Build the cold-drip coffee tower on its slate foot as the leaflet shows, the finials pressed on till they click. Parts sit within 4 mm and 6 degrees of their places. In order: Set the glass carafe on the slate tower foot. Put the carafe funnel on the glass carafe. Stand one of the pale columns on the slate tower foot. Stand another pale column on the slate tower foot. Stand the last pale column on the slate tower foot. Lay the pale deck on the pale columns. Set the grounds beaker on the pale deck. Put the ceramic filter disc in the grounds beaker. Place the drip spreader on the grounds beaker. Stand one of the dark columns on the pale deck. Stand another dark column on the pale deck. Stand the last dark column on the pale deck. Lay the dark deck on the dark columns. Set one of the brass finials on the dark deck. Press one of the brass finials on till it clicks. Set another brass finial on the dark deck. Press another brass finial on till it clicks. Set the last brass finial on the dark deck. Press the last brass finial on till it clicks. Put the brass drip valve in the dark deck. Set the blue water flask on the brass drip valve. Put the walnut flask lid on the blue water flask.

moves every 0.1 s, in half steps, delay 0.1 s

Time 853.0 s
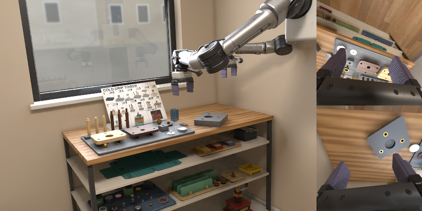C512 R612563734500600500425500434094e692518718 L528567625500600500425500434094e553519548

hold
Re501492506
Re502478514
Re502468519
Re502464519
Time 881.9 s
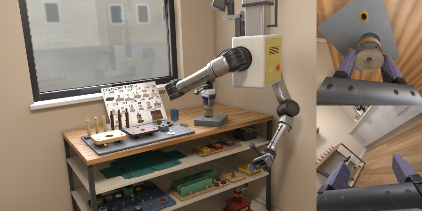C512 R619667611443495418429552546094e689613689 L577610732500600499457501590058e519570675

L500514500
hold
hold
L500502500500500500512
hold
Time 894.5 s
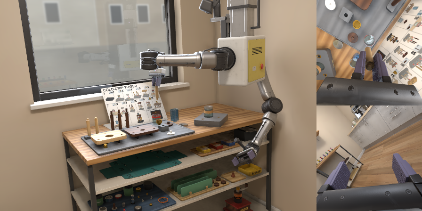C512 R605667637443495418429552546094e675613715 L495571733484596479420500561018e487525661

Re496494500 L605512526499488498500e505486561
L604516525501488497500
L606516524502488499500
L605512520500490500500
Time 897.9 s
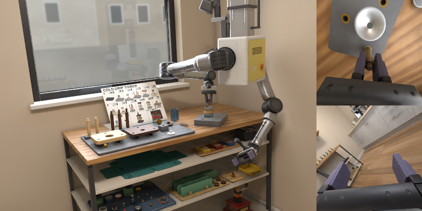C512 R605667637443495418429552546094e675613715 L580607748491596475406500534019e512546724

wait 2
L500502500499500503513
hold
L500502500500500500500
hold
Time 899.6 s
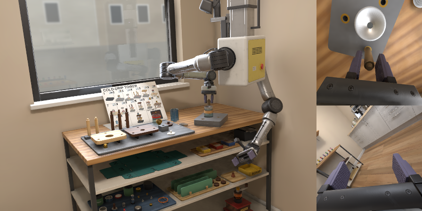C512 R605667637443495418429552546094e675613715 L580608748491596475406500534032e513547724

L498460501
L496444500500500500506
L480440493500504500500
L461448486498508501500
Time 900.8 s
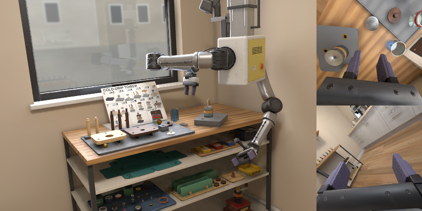C512 R605667637443495418429552546094e675613715 L544590735483595474417500556038e492529694

L397500464497520503500
L399500463497520503500
L397500464497522503500
L396500462497522503500e495484413
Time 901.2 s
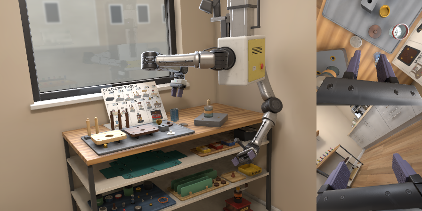C512 R605667637443495418429552546094e675613715 L519590726476594475428500570038e487526669

Re502502499 L396500462497522503500e498484420
L397498464497520503500
L397498464498520505500
L397502464498522505500
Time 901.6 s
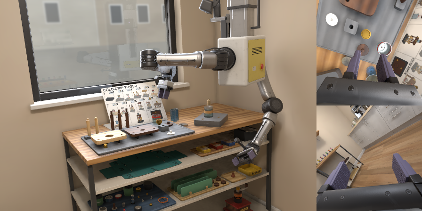C512 R605666637443495418429552546094e675613715 L499589719471593477439500579038e487524655

L397500464498522505500
L397500464497522503500
L397500464497522503500e511494454
L398500466498522505500
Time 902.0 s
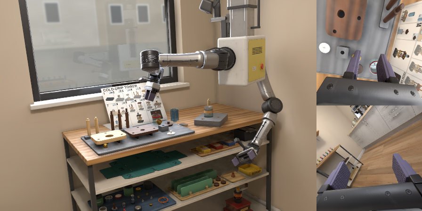C512 R605667637443495418429552546094e675613715 L477590711465592481452500588038e489524642

L398498466500520504500
L398498466500520504500
L398500466500522504500
L398500466498522505500
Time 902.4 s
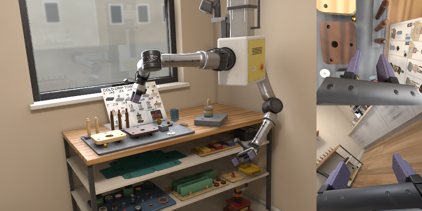C512 R605666637443495418429552546094e676613715 L454590703460591485466500594038e491524634

L398500466501522506500e502502490
L399502467501522506500e501498497
L398506466500520504500
L399510467500520504500
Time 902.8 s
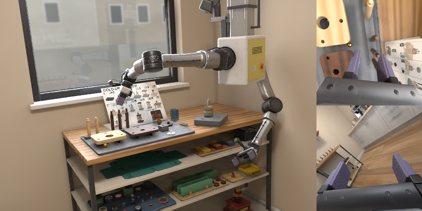C512 R605666637443495418429552546094e675613715 L432590695455589492482500598038e492525631

L402518470500522504500
L407528472500520504500
L425540478502516504500
L449544487502510504500
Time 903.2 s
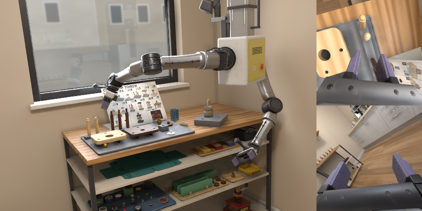C512 R605667637443495418429552546094e675613715 L411594687452588498497501600038e490529635

L474540496501506502500
L492528501
L499516503
hold
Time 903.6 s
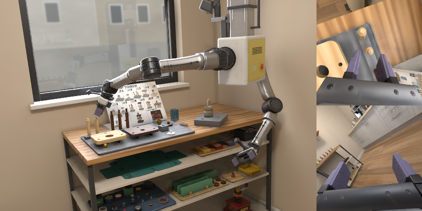C512 R605667637443495418429552546094e675613715 L403602685451587501503500600038e489534640

hold
hold
hold
L494508502
L487520501501500502500
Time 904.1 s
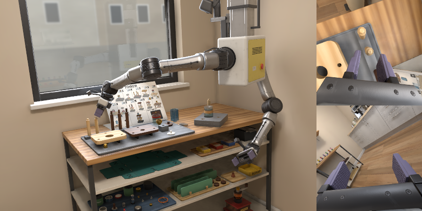C512 R605667637443495418429552546094e675613715 L403602685451587501503500600038e489535641

L479536502
L474544500
L478540501
L485526500501500502500
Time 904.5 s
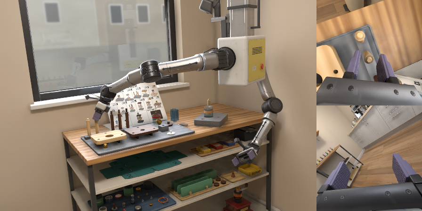C512 R605667637443495418429552546094e675613715 L399609685450587501503500600038e488540646

L493512499
hold
hold
L500500500500500500462
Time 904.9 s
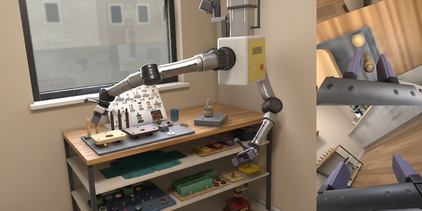C512 R605667637443495418429552546094e675613715 L397613685450586502503500600038e488543650

hold
hold
hold
hold
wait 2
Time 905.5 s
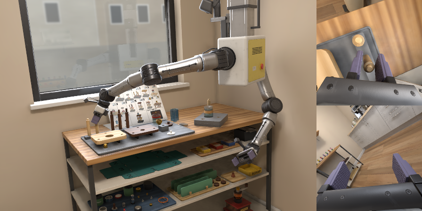C512 R605667637443495418429552546094e675613715 L397613686450586502503500600021e488543650

hold
hold
hold
L500490500
L500476500e498478494
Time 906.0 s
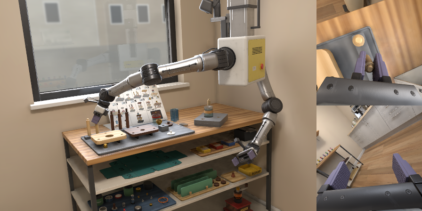C512 R605667637443495418429552546094e675613715 L397613685450586502503500600019e488543650

L500456500
L501436502
L514418503500496500500
L530408504500490500500
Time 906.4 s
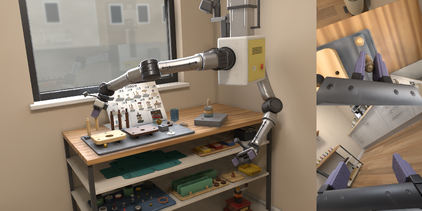C512 R605667637443495418429552546094e675613715 L398602686450586502502500600019e488537647

L552414510499482498500
L571426513499478498500
L587442515500474500500e515458454
L597458517500470500500
